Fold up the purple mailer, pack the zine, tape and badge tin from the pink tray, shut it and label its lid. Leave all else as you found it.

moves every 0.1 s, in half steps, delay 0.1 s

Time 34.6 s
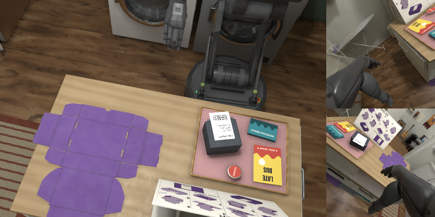C562 R522741457500600500487500401096t515488623i521606624m504606625r487607622l472604602e493661546 L699747399500600500513500599096t515512623i521394624m504394625r487393622l472396602e734742479

hold
B500497500
B501491499
B503482499
B504472499
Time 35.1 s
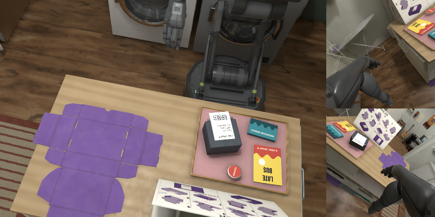C562 R521740457500600500487500401096t515488623i521606624m504606625r487607622l472604602e492661546 L697747399500600500513500599096t515512623i521394624m504394625r487393622l472396602e732742479

R491502499 B505462498
R491502499 B506454497
B507447497
L498498499 B508442497
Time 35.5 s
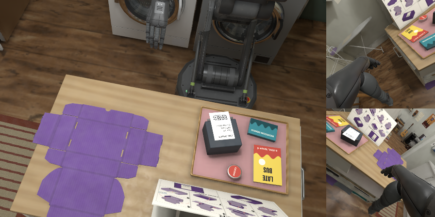C562 R503741457500600500487500401096t515488623i521606624m504606625r487607622l472604602e478661547 L679747398500600500513500599096t515512623i521394624m504394625r487393622l472396602e717742478

B508437497
B509435496
B509432496
B509432496
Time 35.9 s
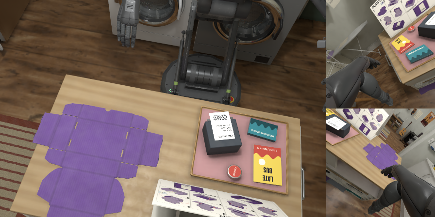C562 R476741458500600500486500401096t515488623i521606624m504606625r487607622l472604602e452661548 L652747397500600500514500599096t515512623i521394624m504394625r487393622l472396602e691742477

B509432496
B509435496
B508439497
B507445497
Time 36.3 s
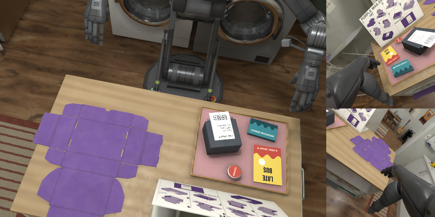C562 R447741460500600500485500401096t515488623i521606624m504606625r487607622l472604602e424661550 L622746397500600500516500599096t515512623i521394624m504394625r487393622l472396602e663742476

B506451497
B506458498
B505466499
B504476499
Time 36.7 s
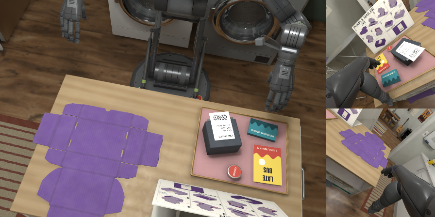C562 R427741461500600500484500401096t515488623i521606624m504606625r487607622l472604602e403661552 L601746397500600500516500599096t515512623i521394624m504394625r487393622l472396602e642742476

B502486499
B501493499
B502492499
B505482499
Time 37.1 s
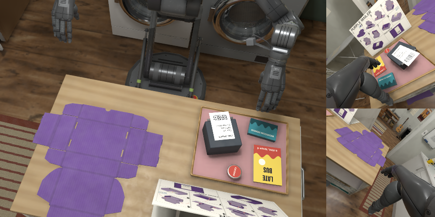C562 R421741461500600500484500401096t515488623i521606624m504606625r487607622l472604602e396661552 L596747397500600500516500599096t515512623i521394624m504394625r487393622l472396602e634742476

B508469499
B511458499
B513449498
B515442498
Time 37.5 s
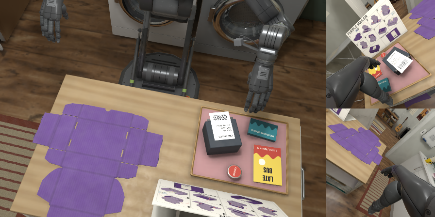C562 R407741461500600500483500401096t515488623i521606624m504606625r487607622l472604602e385661551 L581747395500600500517500599096t515512623i521394624m504394625r487393622l472396602e622742474

B515438497
B516437497
B516438497
B515442498
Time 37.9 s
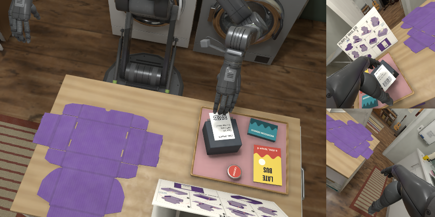C562 R380741459500600500482500402096t515488623i521606624m504606625r487607622l472604602e360661550 L554747392500600500518500598096t515512623i521394624m504394625r487393622l472396602e596742471

B513449498
B511456498
B509466499
B506477499
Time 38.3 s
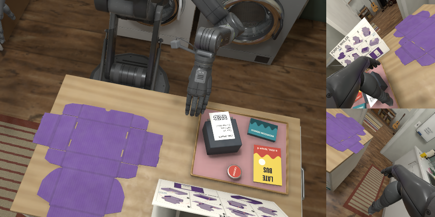C562 R358741458500600500482500402096t515488623i521606624m504606625r487607622l472604602e337661549 L531746390500600500518500598096t515512623i521394624m504394625r487393622l472396602e574742469

hold
hold
hold
hold
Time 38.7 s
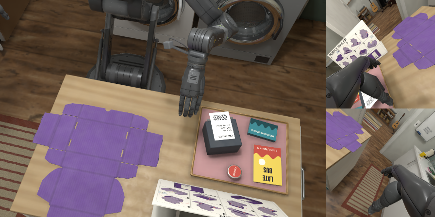C562 R355741458500600500482500402096t515488623i521606624m504606625r487607622l472604602e331661549 L528747390500600500518500598096t515512623i521394624m504394625r487393622l472396602e568742469

hold
hold
hold
hold
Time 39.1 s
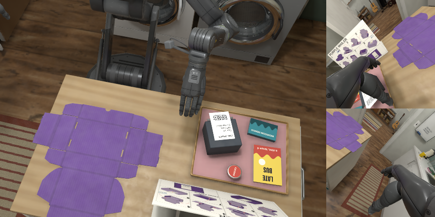C562 R355741458500600500482500402096t515488623i521606624m504606625r487607622l472604602e331661549 L528747390500600500518500598096t515512623i521394624m504394625r487393622l472396602e568742468

hold
Lt512497501i501493497m500505500r500505500l500503502
Lt518490501i502494497m500515501r500512502l500512506
Lt514479503i502494498m499515501r498515503l496513506
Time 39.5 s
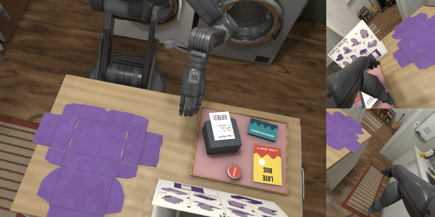C562 R355741458500600500482500402096t515488623i521606624m504606625r487607622l472604602e331661549 L528747390500600500518500598096t522511624i522392623m504397625r488396622l472398603e567742468

Lt505467503i502494498m498509503r496515502l497513505
Lt500464499i501494497m500515499r497515501l498514504
Lt500463494i501494497m501515498r499515500l498514503
Lt501465489i501494497m502515498r501515499l499514502
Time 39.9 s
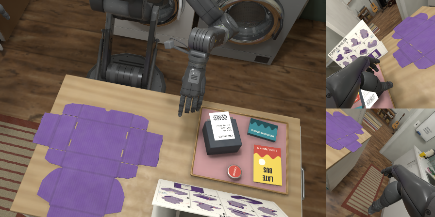C562 R355741458500600500482500402096t515488623i521606624m504606625r487607622l472604602e331661549 L528747390500600500518500598056t531473626i523387621m503416627r484416624l468416611e568742468

Lt501467484i501494497m501514496r502514498l501513501
Lt500470480i501494497m501514496r502514497l503513500
Lt500474477i500494497m500513495r502514496l504512499
Lt500481478i500494496m500513494r502513495l505512498
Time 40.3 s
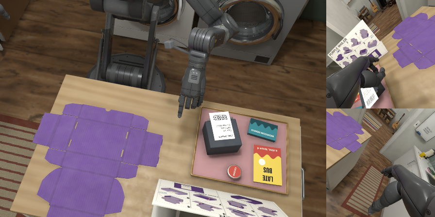C562 R355741458500600500482500402096t515488623i521606624m504606625r487607622l472604602e331661549 L528747390500600500518500598009t531431606i525380618m505435622r486435622l470434612e568742468

Li500495496m500512493r502513494l505511497
Li501494495m500512492r502512494l505511497
Rt518509501i501507497m500487501r500492501l500492504 Li501493494m500511492r501512493l504511496
Rt517517502i502506497m500485501r499485503l497488506 Lt503501498i501491492m500510491r501511492l504511495
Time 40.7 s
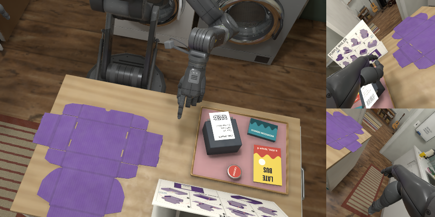C562 R355741458500600500482500402096t516488623i521606624m504606625r487606622l472604602e331661549 L528747390500600500518500598000t532417588i525372612m505451613r489452614l476448609e568742468

Rt512533503i503506497m499487501r497485502l496487506 Lt504500499i501490491m500509491r502511492l503511495
Rt502534500i502506497m499485499r496485501l497486505 Lt504500499i501490491m500509491r501510491l506510494
Rt500537495m500485498r498485500l498486504 Lt504500498i501492491m501508490r501509491l507509494
Rt501536490m501486498r500485499l499486503 Lt504500499m500507490r501508490l507509493
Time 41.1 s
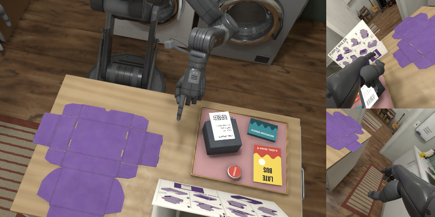C562 R355741458500600500482500402058t531524626i524610623m503585626r484587624l468586610e331661549 L528747390500600500518500598000t536417587i526360601m505463601r490466603l475460604e568742468

Rt501533485i501506497m501486497r502486498l501486502 Lt504501499i500498497m500506489r501508490l508506494
Rt501530481m501486496r502486497l503487501 Lt497501501m500506489r501507489l506502496
Rt500527478i500506497m501487495r502486497l504488500 Lt493500502m500504490r501505490l505501496
Rt499522477i500506497m500487494r502487496l505488499 Lt492500502m500502492r501503492
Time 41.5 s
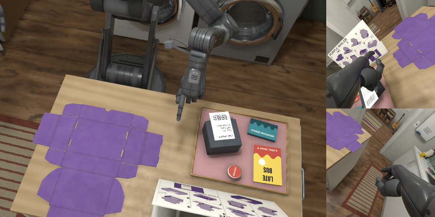C562 R355741458500600500482500402008t532566608i524612622m504566622r486568621l469569613e331661549 L528747390500600500518500598000t538417586i527357596m505471587r492475590l481468597e568742468

Ri500506497m500488494r502487495l505488498 Lm500500494r500501494l505501496
Rt500506491i501506497m500488493r502487494l505488497 Lm500499495r500500495l505501496
Ri501506497m500489493r501488493l504488497 Lm500498496r500500495l505501496
Rt503500499i501506497m500490492r501489493l504488496 Lm500498496r500500495l505500496
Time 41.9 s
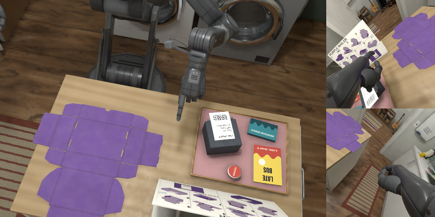C562 R355741458500600500482500402000t532583588i524619618m505551613r488550615l476553610e331661549 L528747390500600500518500598000t531417587i527357596m505471579r492476582l482470593e568742468

R498498499t504500499i500506496m501490491r502489492l504489495 Lm500498496r500499495l505500496
R495498494t505499499i500505496m500491491r502490492l505492496 Lm500498496r500499496l505500496
R488498489497502501500t505500499i500506496m500492491r502491491l506494496e489520502 Lm500498496r499499496l505500496
R482500483494504501500t504500498i501507494m500493490r501491490l507495496e482536505 Lm500498497r499499496l505500496
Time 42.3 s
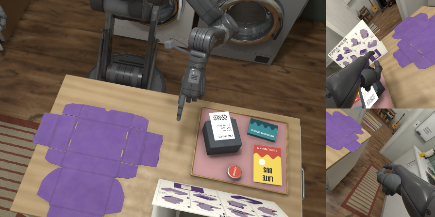C562 R354741457500600500482500402000t536583587i525625614m505538602r490537605l475543607e331661549 L528747390500600500518500598000t531417587i527357596m505468573r492475576l483470589e568742468

R474500477494504501500t504500498i501507494m500493490r501492490l507496496e479546503 Lm500497497r499499496l505500496
R470502472494504501500t504500498i501505496m500494490r501493490l507495496e476552500 Lm500497497r500498496l505500496
R465502469494504501500m501495489r501494489l506495496e473562496 Lm500497497r500498496l505500496
R463506465493506500500t494499502i500505495r500495491l505497496e473574494 Lm500497497r500498496l505500496
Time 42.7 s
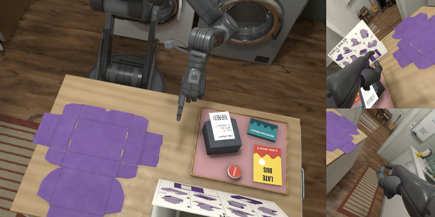C562 R349741453499600496479496402000t542584584i526632609m505530589r492527592l478536602e327670549 L528746390500600500518500598000t531417587i527357596m505465569r492473571l484471586e568742468

R462510460494506498500t490500503i500505495m500499493r500497492l504499498e473584486 Lm500497497r499498496l504500496
R464514456496506499500t490500502i500505495m500501495r500499494l504500498e475590476 Lm500497497r499498496l504500496
R467518453497506501500t495500501m500501496r500501495l504500497e478596468 Lm500497497r499498496l504500496
R473524450498506499500i501505495m500502496r500501496l503500498e482600459 Lr499498497l503500496
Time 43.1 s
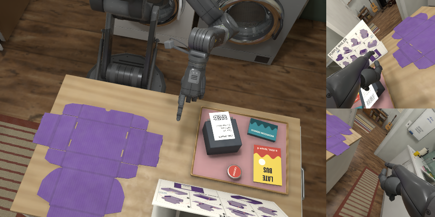C562 R341743444500600492475492404000t532583587i526636605m506528580r492523581l481533599e322686547 L528747390500600500518500598000t531417587i527357596m505461565r491470566l484472582e568742468

R481530446501504496500i501505495m500502496r500501496l503500497e489602449 Lr499497497l503500496
R490534440503502495500i501504495m500502496r500501496l504499497e496602439 Lr499497497l503500496
R501536438505500496500i500504495m500502496r500502496l504499497e505598426 Lr500497497l502500496
R515536435507498497500i500504495m500502497r500502496l504499497e513594417 Lr500497497l502500496
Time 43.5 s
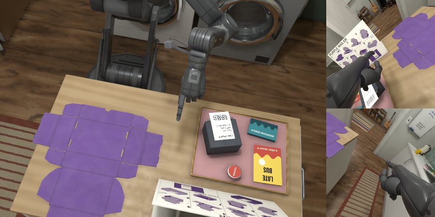C562 R338750433503600493472495404000t531583587i526640601m506531575r492525575l482532596e319706537 L528746390500600500518500598000t531417587i527357596m505459563r490466562l485472578e568742468

R528538434509496497500m500502497r500502497l503500497e522590411 Lr500497497l501500496
R539536432512492496500i501504495m500503497r499502497l503500497e531582405 Lr499498498l501500496
R552532434512490496500i501504495m500503497r499502497l503500497e538570402 Ll500499497
R563526436513488499500i501504495m500503497r499502497l504499496e545558402 Ll500499497
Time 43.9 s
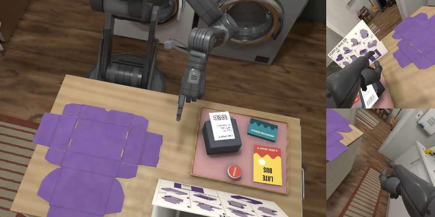C562 R344758420506600501476503403000t531583587i527643598m506534570r492527570l483531593e324725519 L528747390500600500518500598000t531417587i527357596m505459563r490462558l484473574e568742468

R573520439513486499500m500503497r500502497l504499496e551548401 Ll500499497
R578512442514484500500i500501499m500503497r500502497l503499496e556536405 Ll500499496
R581508449514482500500m500503497r500503497l503499496e558528409 Ll501499496
R582502454513482502500m500503497r499503497l503500496e560520415 Ll501499496
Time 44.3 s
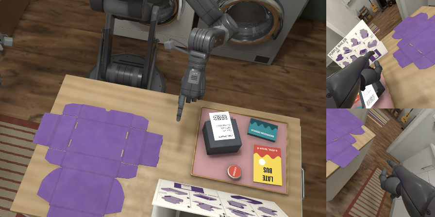C562 R359762408506599512487513402000t531583587i527646594m506538566r491530566l484530589e334735499 L528747390500600500518500598000t531417587i527357596m505459563r490462558l482471569e568742468

R579498462513482502500r499503497l503500496e559512424 Ll501499496
R576494470511482502500r499503497l503499496e556506432
R569492477509484504500r500503498l503499496e551502443 Ll500499497
R561490481508486503500r500503498l503499496e546500451 Ll500498497
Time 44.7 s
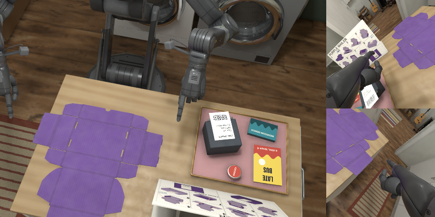C562 R375762400503598522499522402000t531583587i527646594m506541564r490535561l485529586e346738483 L528747390500600500518500598000t531417587i527357596m505459563r490462558l482470565e568742468

R551488486508488503500r500503498l502500496e540496459 Ll500498497
R538492490505490503500l502500496e530496470 Ll500498497
R526492494503492502500l501500496e521496480 Ll500498497
R516496499l501500496e512500489 Ll500498497
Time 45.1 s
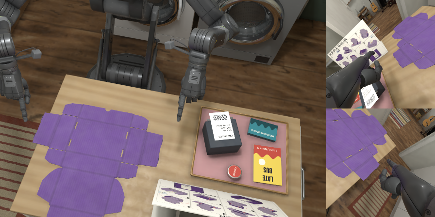C562 R385760397498596527506527404000t531583587i527646594m506541564r491538558l486529582e354737474 L528747390500600500518500598000t531417587i527357596m505459563r490462558l481468562e568742468

Rl501500496 Ll500498497
Rl501500496 Ll500498497
Rl501500496 Ll500498497
Rl501500495 Ll500498497
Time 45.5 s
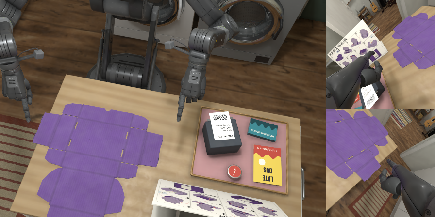C562 R386760397498596527507527404000t531583587i527646594m506541564r491538558l485528578e356737473 L528747390500600500518500598000t531417587i527357596m505459563r490462558l480466558e568742468

Ll500498498
Rl501500495 Ll500498498
Rl501500495 Ll500498499
R498496503
Rl500500496
R498496503l500500496
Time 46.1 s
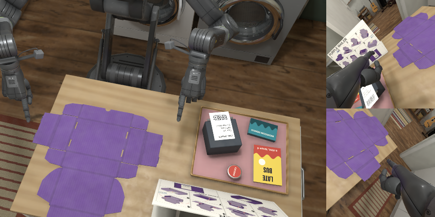C562 R386760397498596527507527404000t531583587i527646594m506541564r491538558l484528572e355737473 L528747390500600500518500598000t531417587i527357596m505459563r490462558l479463555e568742468

Rl500501496
Rl500501497
Rl500501497
R505512486l500501497 L496504502504508498500
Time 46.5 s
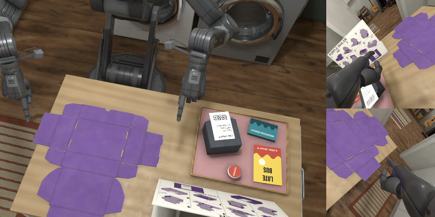C562 R386760397498596527507527404000t531583587i527646594m506541564r491538558l482529567e355737473 L528747390500600500518500598000t531417587i527357596m505459563r490462558l479462555e568742468

R517540458l500502497 L492518504509520494500
R526562438497500501500l500502497 L489530505513530492500
R529574430l500502497 L489536502514534490500
R522580443l500502497 L488534504515534489500
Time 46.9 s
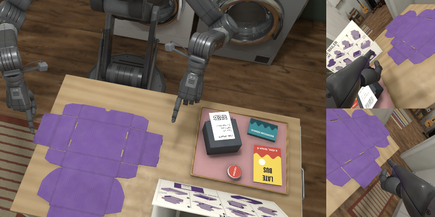C562 R390768388498596527507527404000t531583587i527646594m506541564r491538558l481531563e361738470 L527751390505600506533492594000t531417587i527357596m505459563r490462558l479462555e567741467

R516590462497500501500l500502497 L488534507515534489500
R505578482l500502497 L488532507514534490500
R501542496l500502497 L487534505516534491500
Rl500502497 L487536505516534491500
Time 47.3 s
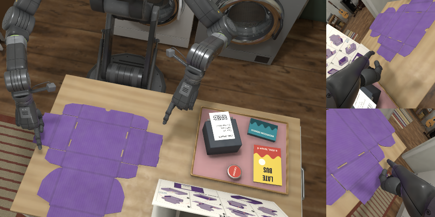C562 R393785381498596527507527404000t531583587i527646594m506541564r491538558l481533559e370740466 L525759391515598515553480582000t531417587i527357596m505459563r490462558l479462555e565741464

R499498502497500501500l500502497 L488538507515534489500
Rl500502498 L487540505514534490500
Rl499502498 L487544505514534490500
Rl499502498 L488558507514530490500
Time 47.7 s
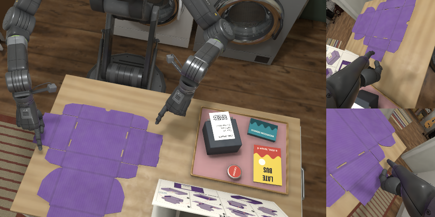C562 R393785381498597525507525404000t531583587i527646594m506541564r491538558l480536556e370741467 L523767392526594521569467564000t531417587i527357596m505459563r490462558l479462555e562741460

L489576505510524492500
L492568504506516495500
L497538505
hold
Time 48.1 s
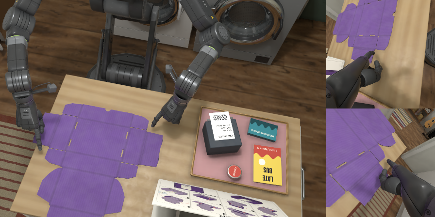C562 R393785381498597525507525404000t531583587i527646594m506541564r491538558l479537554e370741467 L522781393534591523576459550000t531417587i527357596m505459563r490462558l479462555e558744459

hold
hold
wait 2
L499494502
L498494503
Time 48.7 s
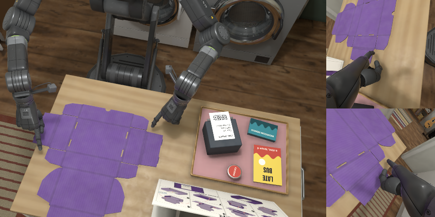C562 R393785381498597525507525404000t531583587i527646594m506541564r491538558l479537554e370741467 L522781393534591522576459551000t531417587i527357596m505459563r490462558l479462555e558744459

hold
hold
hold
R501512503 L497512501
R501526503 L496528499
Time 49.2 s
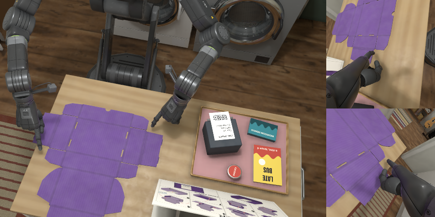C562 R393785381498597525507525404000t531583587i527646594m506541564r491538558l479537554e370741467 L522781393534591522576460551000t531417587i527357596m505459563r490462558l479462555e558744459

R501534503 L494540501
R502530504 L493538500500498500500
R510516510503500499500 L485524497499496502500
R517504514 L480512494i500501502
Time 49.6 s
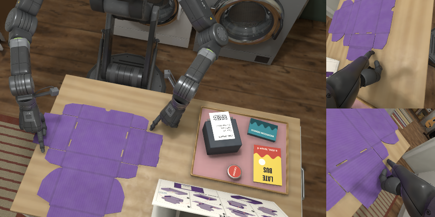C562 R394791381498597525507526404000t531583587i527646594m506541564r491538558l479537554e371743467 L521788392533592522576461552000t531417587i527356595m505459563r490462558l479462555e557746460

R514500512i501501498 L483508496501498498500i500504505
Ri502502496 L491506499502498497500
R499500502i502504494 Li500504505
Ri503504494 Li500504505
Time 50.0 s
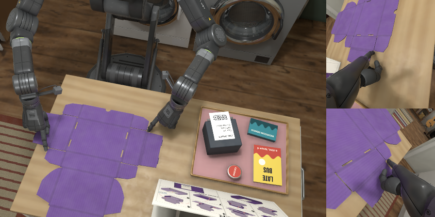C562 R396791383498597526507526404000t531583587i527647592m506541564r491538558l479537554e371744468 L518788391530593521576463553000t531417587i527357597m505459563r490462558l479462555e555747460

Ri502503494 Li499504505
Ri501500499 Li499503504
Ri499498503 Li498502503
R494498505502500501500i498499502 L496508499505498493500i498501501
